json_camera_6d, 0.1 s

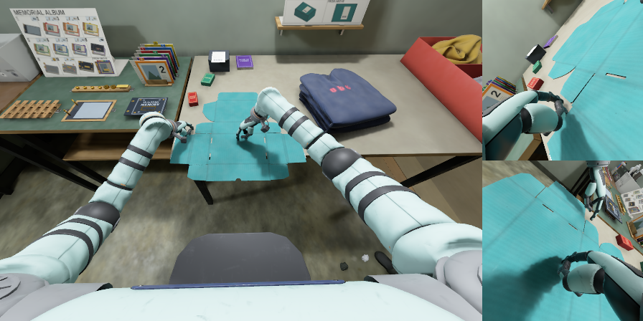R 38 -96 685, 23 57 79, -92 -14 37, 0, tips 28 66 79, 24 92 102, 4 34 54. L -238 -100 698, 0 49 87, -15 86 -48, 0, tips 27 -65 79, 24 -92 102, 4 -34 54. Base. Head -1 52. Camera 1360, 0 -52 -86
{"right": {"position": [0.038, -0.096, 0.685], "rotation": [-0.319, 0.807, -0.497, -0.919, -0.136, 0.369], "gripper": 0.000, "thumb": [0.028, 0.066, 0.079], "index": [0.024, 0.092, 0.102], "middle": [0.004, 0.034, 0.054]}, "left": {"position": [-0.238, -0.100, 0.698], "rotation": [0.988, 0.134, -0.077, -0.154, 0.862, -0.482], "gripper": 0.000, "thumb": [0.027, -0.065, 0.079], "index": [0.024, -0.092, 0.102], "middle": [0.004, -0.034, 0.054]}, "base": [0.000, 0.000, 0.000], "head": [-0.023, 0.905]}

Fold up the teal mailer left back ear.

{"right": {"position": [0.040, -0.089, 0.693], "rotation": [-0.322, 0.807, -0.495, -0.916, -0.133, 0.379], "gripper": 0.000, "thumb": [0.028, 0.065, 0.079], "index": [0.024, 0.092, 0.102], "middle": [0.004, 0.034, 0.054]}, "left": {"position": [-0.238, -0.099, 0.699], "rotation": [0.988, 0.134, -0.077, -0.154, 0.862, -0.483], "gripper": 0.000, "thumb": [0.027, -0.065, 0.079], "index": [0.024, -0.093, 0.102], "middle": [0.004, -0.034, 0.054]}, "base": [0.000, 0.000, 0.000], "head": [-0.023, 0.905]}
